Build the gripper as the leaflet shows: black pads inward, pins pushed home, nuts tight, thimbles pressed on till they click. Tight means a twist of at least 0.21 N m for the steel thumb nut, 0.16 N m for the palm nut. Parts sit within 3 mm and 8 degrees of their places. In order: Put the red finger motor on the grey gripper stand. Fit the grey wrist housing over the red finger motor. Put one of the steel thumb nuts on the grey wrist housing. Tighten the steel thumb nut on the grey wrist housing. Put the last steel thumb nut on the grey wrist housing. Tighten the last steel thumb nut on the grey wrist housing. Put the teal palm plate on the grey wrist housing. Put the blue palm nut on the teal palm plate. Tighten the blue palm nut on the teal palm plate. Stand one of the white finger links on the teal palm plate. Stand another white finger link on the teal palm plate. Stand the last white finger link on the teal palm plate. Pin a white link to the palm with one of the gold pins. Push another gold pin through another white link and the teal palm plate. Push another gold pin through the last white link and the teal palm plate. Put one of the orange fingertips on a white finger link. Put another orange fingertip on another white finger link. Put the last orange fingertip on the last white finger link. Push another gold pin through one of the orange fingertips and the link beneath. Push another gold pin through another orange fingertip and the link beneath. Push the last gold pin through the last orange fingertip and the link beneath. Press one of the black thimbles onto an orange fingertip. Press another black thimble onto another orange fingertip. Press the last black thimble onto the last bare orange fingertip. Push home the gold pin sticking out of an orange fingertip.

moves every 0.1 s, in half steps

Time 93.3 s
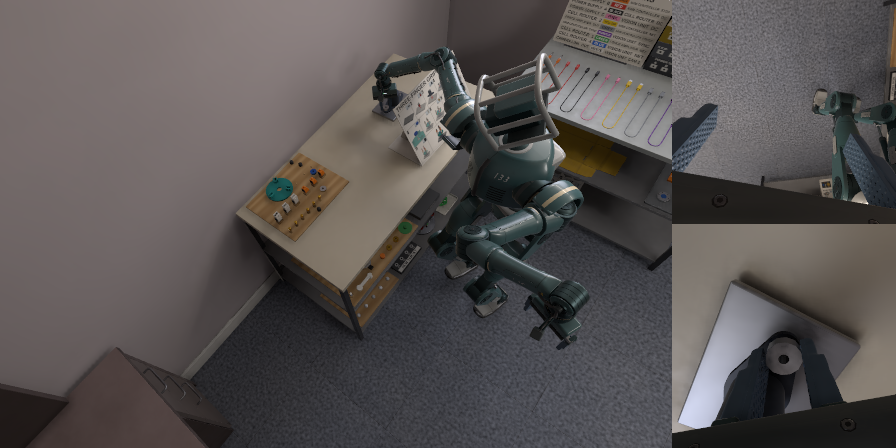C559 R503884630502600500400502498029e559797596 L592800332501600499452501588110e552779388

R502500501501612498500
R502500501501614498496e494494500
R502500499503612497500
R502500499503610497500
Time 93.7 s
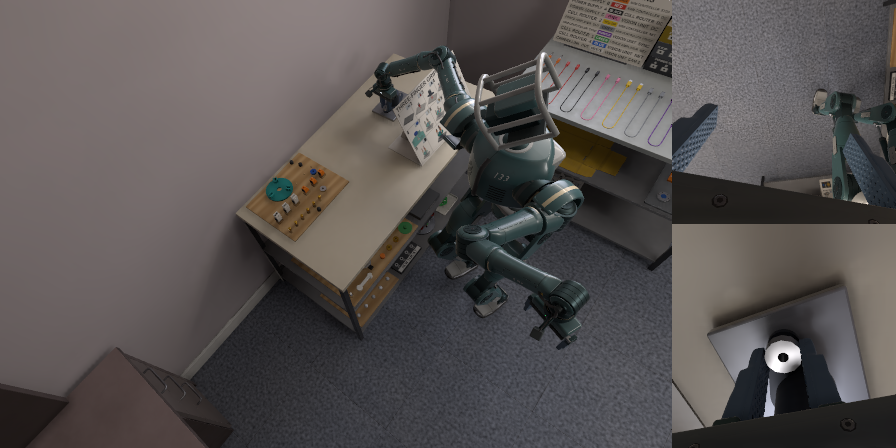C559 R503884631503600500438502579028e558795596 L592800332501600499452501588110e552779388

R499502498502610499500e496492499
R499502498502612499500
R500502500502598499506
R498500501500526500500
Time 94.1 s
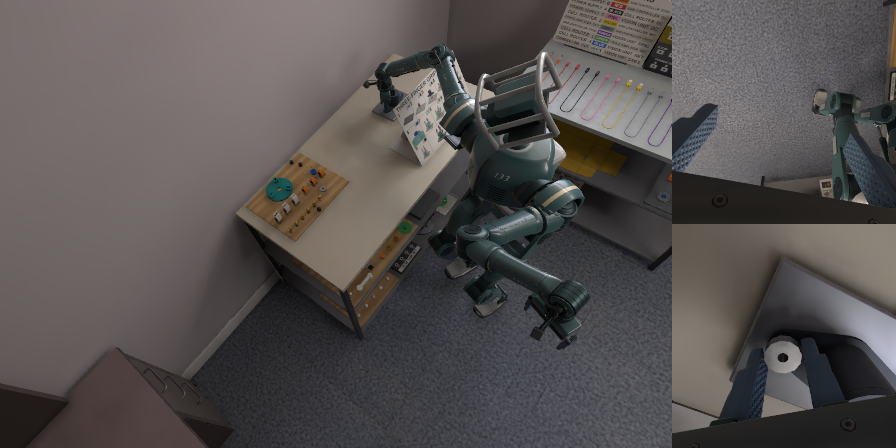C559 R503884630502600500505500600033e557793596 L592800332501600499452501588110e552779388

R498500501498448501500
R500500500498408501500e509514502
R502500499498402501500
R500500500498402501500
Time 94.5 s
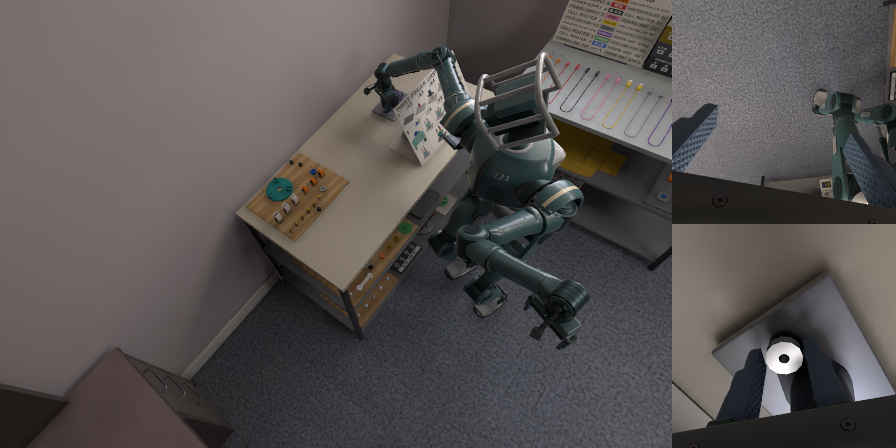C559 R503884630503600499444502583034e558795596 L592800332501600499452501588110e552779388

R501500502498402501500
R500500500499402502500e507510502
R500500500499402502500
R500500500498402501500
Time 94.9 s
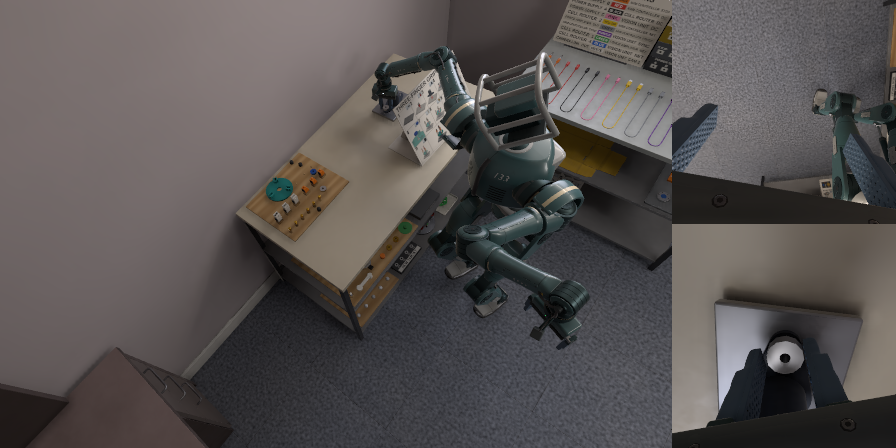C559 R503884631502600500403502525034e559796596 L592800332501600499452501588110e552779388

R500500500498408501500e506508500
R500500500500442500500
R500500500500480500500
hold
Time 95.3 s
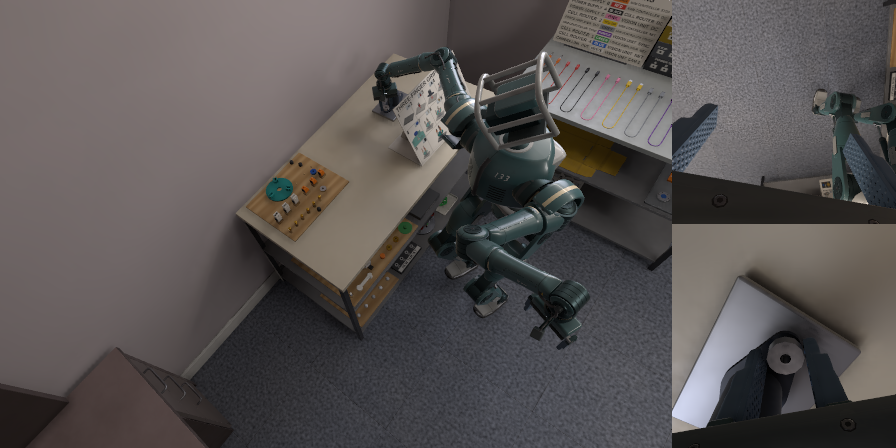C559 R503885630502600500401502490034e560797597 L592800332501600499452501588110e552779388

R500500500500500500500
hold
R500500500500506500492
R500498500500540500500
R500498500502576499500e498498501
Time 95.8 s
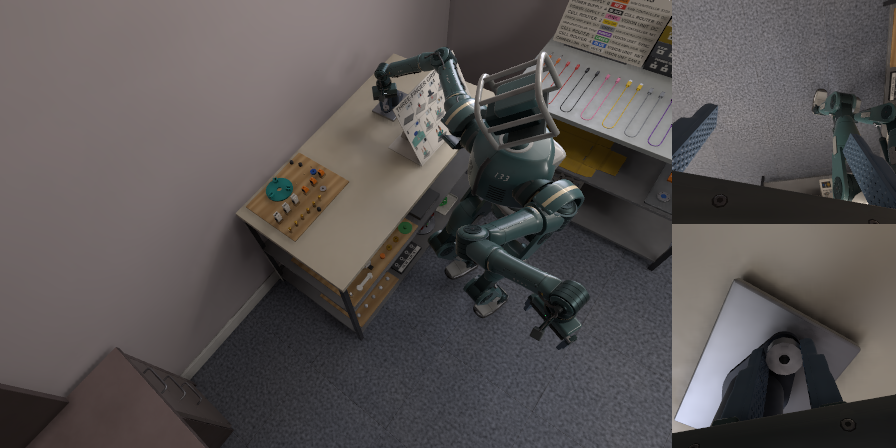C559 R503884630502600500400502502028e559797596 L592800332501600499452501588110e552779388

R502500501501596498500
R502500501501600498500
R502500501501598498500
R502500501502598499500e498494501
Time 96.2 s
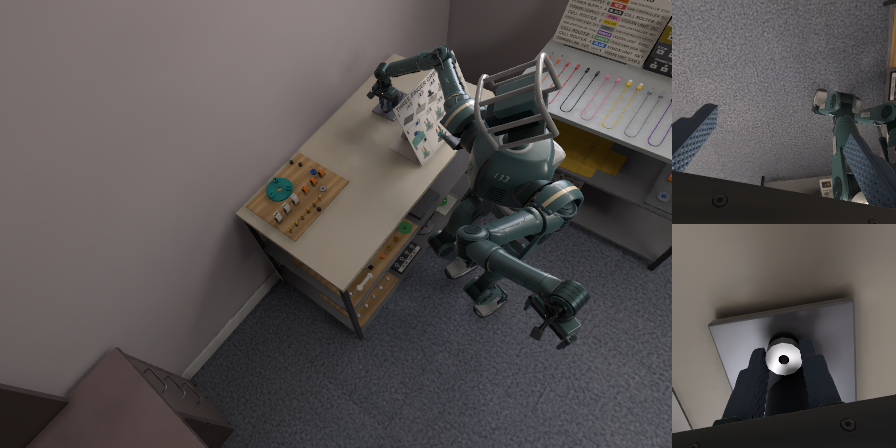C559 R503884630502600499425502566028e558795596 L592800332501600499452501588110e552779388

R502500501504598499500
R502500501503598497500
R502500501501598498500
R502500501501586498506
